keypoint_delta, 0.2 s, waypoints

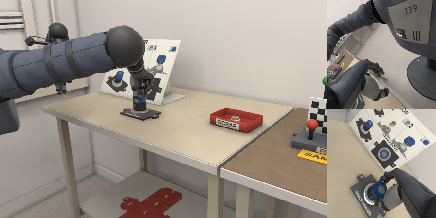R -101 293 1074, 0 100 0, 30 0 95, 42, tips 15 17 124, 24 74 125, 6 74 125, -10 43 56, -22 42 51. L -377 235 1014, 0 100 0, -34 1 94, 39, tips 15 -20 125, 24 -74 126, 6 -74 125, -10 -40 66, -21 -39 60. Base. Camera 1209, -1 30 95, 100 3 0

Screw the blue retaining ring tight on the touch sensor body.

R500500502476499533521500463t504526494i498485497m500488497r500500500l501499501 L501500501499500495497500504t500500500i500500500m500499501r500500500l499500500 B500500500
